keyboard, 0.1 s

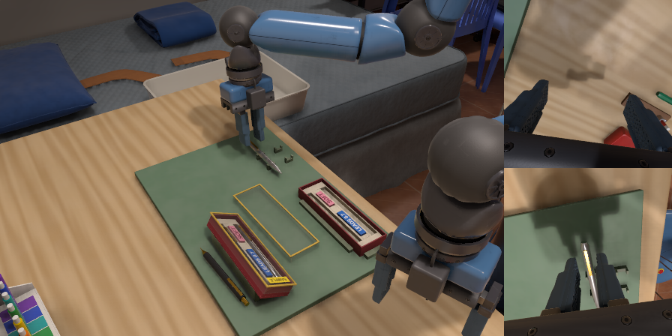R -16 549 801, 7 99 -11, 86 0 51, 23. L 186 476 326, 0 100 0, 77 0 -64, 94. Camera 597, -2 62 78, 100 3 0

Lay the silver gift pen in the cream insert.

R> f2
